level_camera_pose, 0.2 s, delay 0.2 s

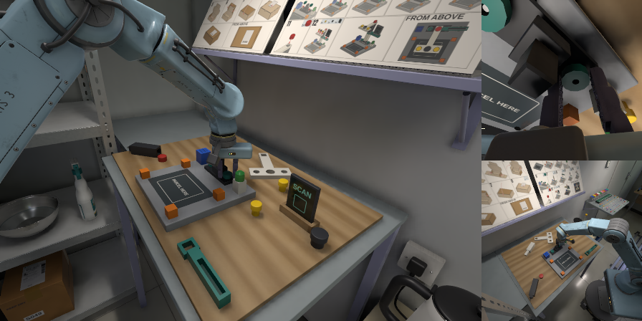R -36 330 581, 0 100 0, 100 0 4, 28. Camera 392, 2 44 90, 100 -5 0
R491582395500600500600500504028

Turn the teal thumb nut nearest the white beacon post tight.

R493582393500600500562500579041
